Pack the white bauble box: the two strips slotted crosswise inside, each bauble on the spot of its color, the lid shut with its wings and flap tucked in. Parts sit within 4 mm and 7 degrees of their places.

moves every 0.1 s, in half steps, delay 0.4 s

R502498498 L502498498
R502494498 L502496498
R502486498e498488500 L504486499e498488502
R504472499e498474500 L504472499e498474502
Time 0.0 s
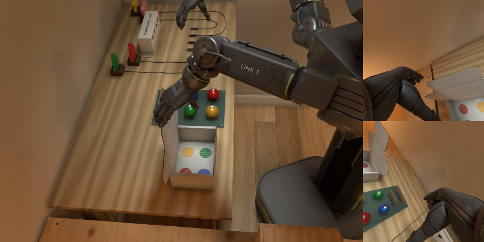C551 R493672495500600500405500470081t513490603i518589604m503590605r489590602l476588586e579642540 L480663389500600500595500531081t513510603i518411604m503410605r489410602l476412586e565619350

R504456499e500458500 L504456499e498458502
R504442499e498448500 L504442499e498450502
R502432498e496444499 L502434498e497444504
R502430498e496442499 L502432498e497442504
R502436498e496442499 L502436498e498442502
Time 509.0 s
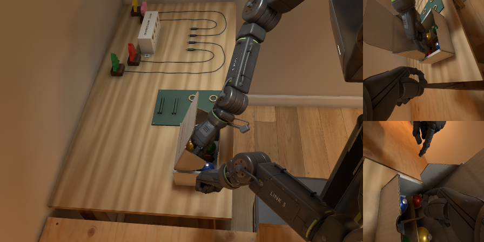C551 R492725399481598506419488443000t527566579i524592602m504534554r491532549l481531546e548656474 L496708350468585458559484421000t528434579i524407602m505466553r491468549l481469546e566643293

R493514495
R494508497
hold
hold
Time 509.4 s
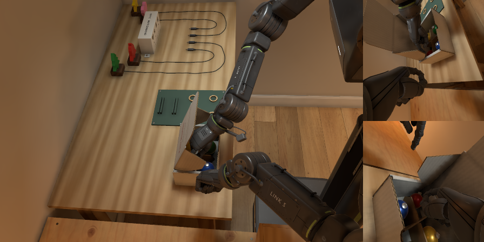C551 R490729398483599502411486456000t527566579i524592602m504534554r491532549l481531546e550659469 L496708350468585458559484421000t528434579i524407602m505466553r491468549l481469546e566643293

hold
R504504501
R506508501500502502500
R509508507
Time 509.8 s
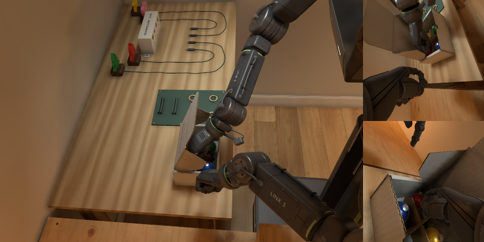C551 R489731397483599502411486457000t527566579i524592602m504534554r491532549l481531546e550659467 L496708350468585458559484421000t528434579i524407602m505466553r491468549l481469546e566643293

R512504514
R513502522
R515502524
R515502522
R513502520e501498520
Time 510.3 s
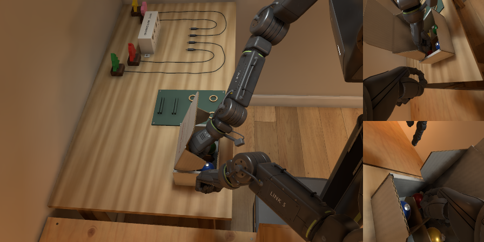C551 R490732398482598502411485457000t527566579i524592602m504534554r491532549l481531546e551660467 L496708350468585459559484421000t528434579i524407602m505466553r491468549l481469546e566643293

R510496515
R507492511
R505492507
R503494504
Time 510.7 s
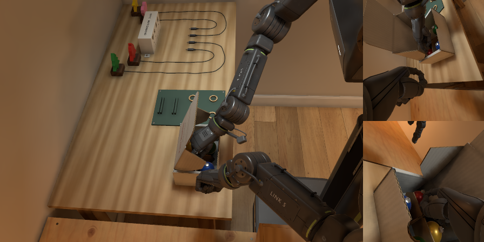C551 R492732401482598502411485457000t527566579i524592602m504534554r491532549l481531546e553660471 L496708350468585458559484421000t528434579i524407602m505466553r491468549l481469546e566643293

hold
hold
hold
R502490498498502498500
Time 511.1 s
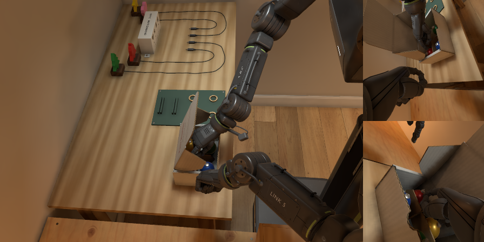C551 R493731402482598502411485457000t527566579i524592602m504534554r491532549l481531546e552660473 L496708350468585458559484421000t528434579i524407602m505466553r491468549l481469546e565643293

R503480494499506496500
R500474484499514492500
R496472473502522488500
R491478462502526486500
R485484460502528486500
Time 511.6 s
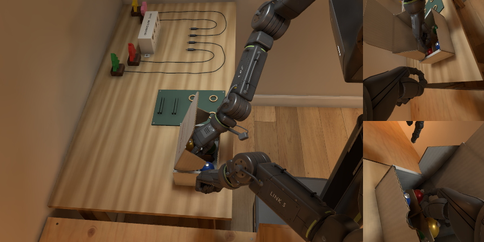C551 R493731402483598502411485458000t527566579i524592602m504534554r491532549l481531546e552660473 L496708350468585458559484421000t528434579i524407602m505466553r491468549l481469546e566643293

R483494461502524488500
R484502468499518492500
R487510476501512496500
R492514487
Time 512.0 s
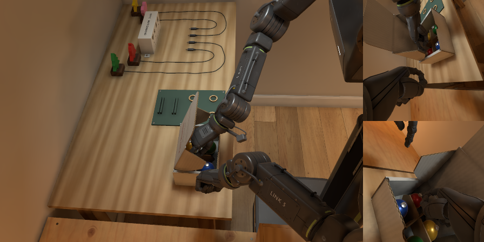C551 R492727398489599504406491468000t527566579i524592602m504534554r491532549l481531546e550660467 L496708350468585458559484421000t528434579i524407602m505466553r491468549l481469546e565643293

R497516494
R500514498
R502512500
R502508502
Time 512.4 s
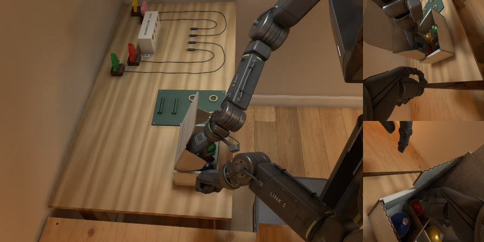C551 R489728392495600505402496478000t527566579i524592602m504534554r491532549l481531546e549660458 L496708350468585458559484421000t528434579i524407602m505466553r491468549l481469546e565643293

hold
hold
hold
R505500507498500500500
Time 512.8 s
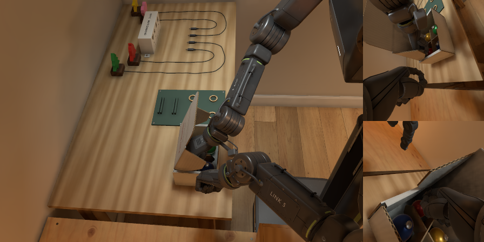C551 R489730392495600505402496479000t527566579i524592602m504534554r491532549l481531546e549660457 L496708350468585458559484421000t528434579i524407602m505466553r491468549l481469546e565643293

R508500513
R512498518
R514496518
hold
hold
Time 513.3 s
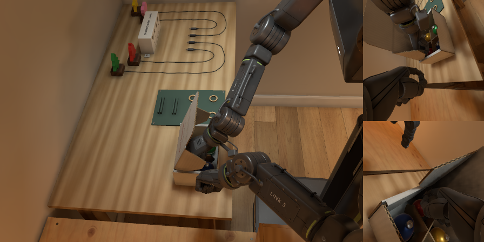C551 R489731392495600505402496479000t527566579i524592602m504534554r491532549l481531546e550660457 L496708350468585458559484421000t528434579i524407602m505466553r491468549l481469546e565643293

hold
hold
R504498501
R506498501502502500500
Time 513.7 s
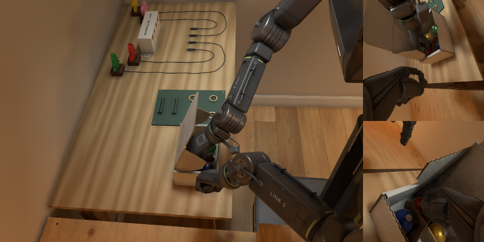C551 R490730395495600504402496478000t527566579i524592602m504534554r491532549l481531546e550661460 L496708350468585458559484421000t528434579i524407602m505466553r491468549l481469546e565643293

R508498503e496496501
R507498507
R507498509
R507498511
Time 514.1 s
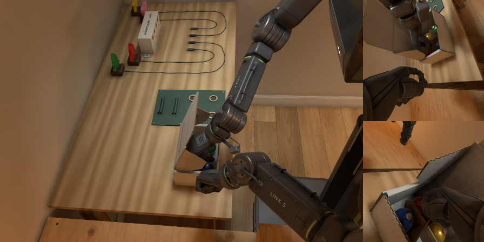C551 R491730395495600505402496479000t527566579i524592602m504534554r491532549l481531546e551661460 L496708350468585458559484421000t528434579i524407602m505466553r491468549l481469546e565643293

hold
hold
hold
hold
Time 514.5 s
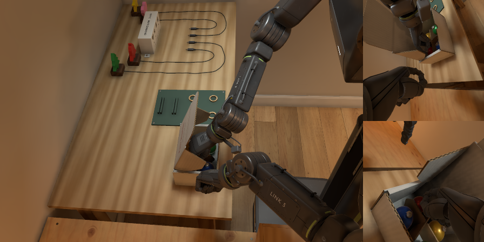C551 R491730396495600505402496479000t527566579i524592602m504534554r491532549l481531546e550660461 L496708350468585458559484421000t528434579i524407602m505466553r491468549l481469546e565643293

R500496500
R500492498498498500500
R500484498
R504478501500496502500
R509474507501492504500
R516476514501486508500
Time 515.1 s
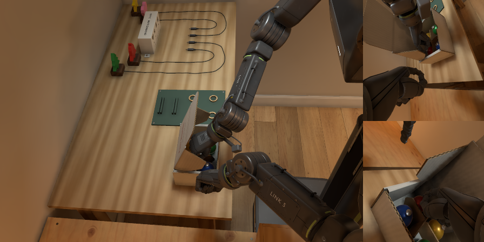C551 R492730396495600505402496479000t527566579i524592602m504534554r491532549l481531546e550660462 L496708350468585458559484421000t528434579i524407602m505466553r491468549l481469546e565643293

R525476524501478510500
R530478532500472512500
R533480537500470512500
R533484539500472512500
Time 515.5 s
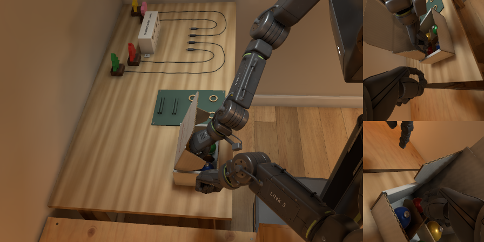C551 R492727396494600505403495477000t527566579i524592602m504534554r491532549l481531546e550660465 L496708350468585459559484421000t528434579i524407602m505466553r491468549l481469546e565643293

R529486536500474512500
R526490532501478510500
R517494521
hold
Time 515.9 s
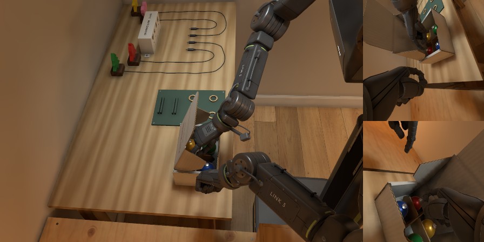C551 R496723400486599504408489463000t527566579i524592602m504534554r491532549l481531546e552659476 L496708350468585459559484421000t528434579i524407602m505466553r491468549l481469546e566643293

hold
hold
hold
R490504499501506496500
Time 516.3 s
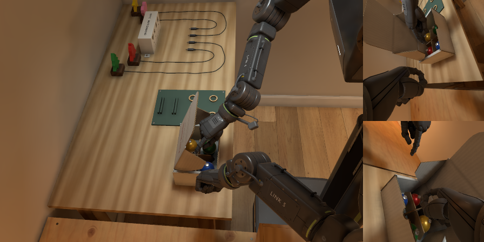C551 R499722405481598503413484453000t527566579i524592602m504534554r491532549l481531546e554658482 L496708350468585458559484421000t528434579i524407602m505466553r491468549l481469546e566643293

R480510497499512494500e483498478
R469516494497518490500
R463520493498520488500
R465522493497518490500
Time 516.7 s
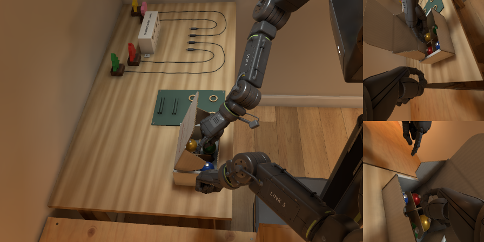C551 R499722405481598503413485453000t527566579i524592602m504534554r491532549l481531546e554658482 L496708350468585458559484421000t528434579i524407602m505466553r491468549l481469546e565643293

R470522496497514492500
R478522499
R484520500
R490518501
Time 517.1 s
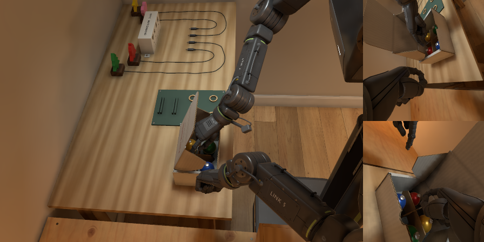C551 R494725404487599503408490462000t527566579i524592602m504534554r491532549l481531546e551658476 L496708350468585458559484421000t528434579i524407602m505466553r491468549l481469546e565643293

R494516501
hold
R500506502
hold
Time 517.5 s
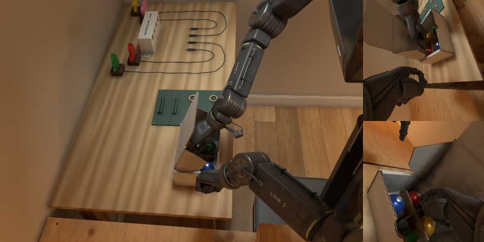C551 R491729403490599503407491465000t527566579i524592602m504534554r491532549l481531546e550659472 L496708350468585458559484421000t528434579i524407602m505466553r491468549l481469546e566643293

hold
hold
R506498499
R508498497
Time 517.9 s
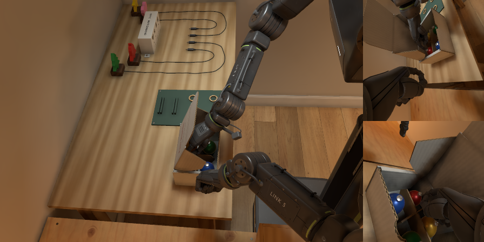C551 R490730403490599503407491465000t527566579i524592602m504534554r491532549l481531546e550659472 L496708350468585458559484421000t528434579i524407602m505466553r491468549l481469546e566643293

R509498495
R507498495
hold
hold
hold
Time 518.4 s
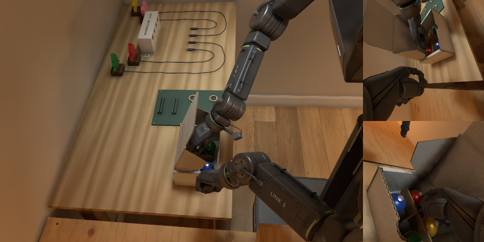C551 R491730403490599503407491465000t527566579i524592602m504534554r491532549l481531546e551659471 L496708350468585458559484421000t528434579i524407602m505466553r491468549l481469546e566643293

hold
R501496504
R501492506
R503482506500502502500
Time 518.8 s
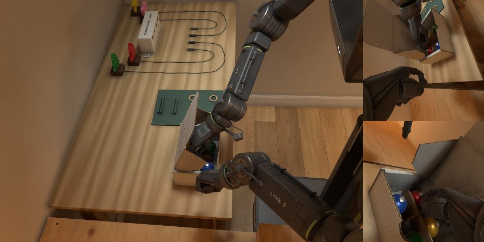C551 R491730402490599503407491465000t527566579i524592602m504534554r491532549l481531546e551659471 L496708350468585458559484421000t528434579i524407602m505466553r491468549l481469546e566643293

R509472505501502506500
R522468505500506516500
R535468509500510526500
R547468508499516538500e552526519
R553466509498518544500e561528514
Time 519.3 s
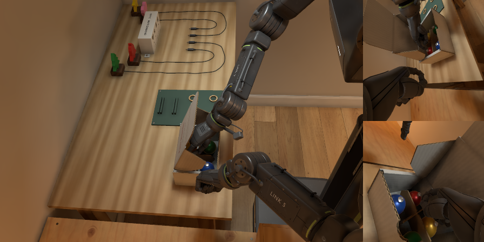C551 R491728403489599503407490465000t527566579i524592602m504534554r491532549l481531546e551659472 L496708350468585458559484421000t528434579i524407602m505466553r491468549l481469546e566643293

R557466508498518546500e563528509
R557466510498518548500e564528503
R557468510498520548500
R557468510498520548500e566528491
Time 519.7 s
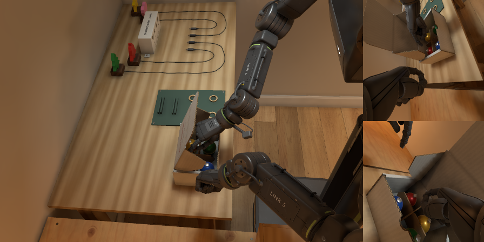C551 R497723404472596504407475472000t527566579i524592602m504534554r491532549l481531546e558662476 L496708350468585458559484421000t528434579i524407602m505466553r491468549l481469546e566643293

R557468508498520548500e573528484
R557466508498518548500e578526478
R559466510500514548500e577522480 L504498503500502502500
R559466512502508547500e572516490 L508496503502504502500
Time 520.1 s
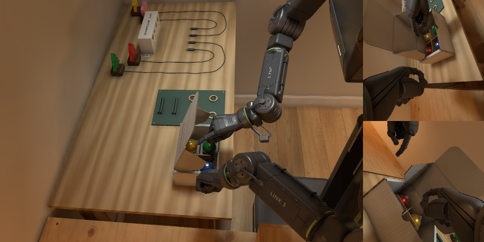C551 R504718405450586508414452481000t527566579i524592602m504534554r491532549l481531546e568667476 L496708350468585458559484421000t528434579i524407602m505466553r491468549l481469546e565643293

R550472515510492532500e559506514 L513494508503510504500
R536480515516476514500e545496538 L519492511505516505500
R522486515522464501500e530488559 L520492513507520505500
R512490516523460493500e513480566 L523492511507520505500
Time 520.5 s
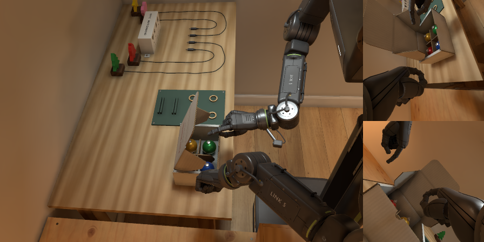C551 R514711407428569512430429488000t527566579i524592602m504534554r491532549l481531546e580670473 L497708350467585459558485420000t528434579i524407602m505466553r491468549l481469546e566643293

R508492515524458489500 L525492511507520505500
R506492515524458487500 L525492511507520507500
R506492515524458485500 L525492511507520507500
R506492515524458485500 L523490511507522505500
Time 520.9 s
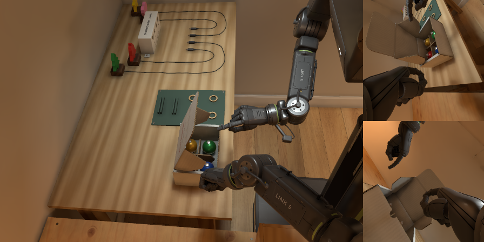C551 R517709409426566508435430471000t527566579i524592602m504534554r491532549l481531546e586669480 L499707352461585465552489415000t528434579i524407602m505466553r491468549l481469546e567640290

R506492515524458485500 L523490511507522505500
R506492513524458485500 L523492511507522505500
R506492513524458485500 L525492511507520505500
R506490513524458485500 L525492511507520505500
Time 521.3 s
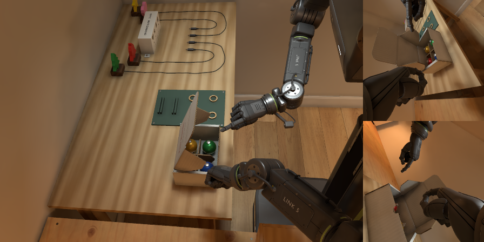C551 R518708411431572500440442445000t527566579i524592602m504534554r491532549l481531546e583664491 L503705354454585474541494409000t528434579i524407602m505466553r491468549l481469546e569637288

R506490513522458485500 L525492511507520507500
R506490513522458487500 L524492513507522507500
R506488517523458491500 L524490515509526507500
R507486519523456495500 L523488521509530507500
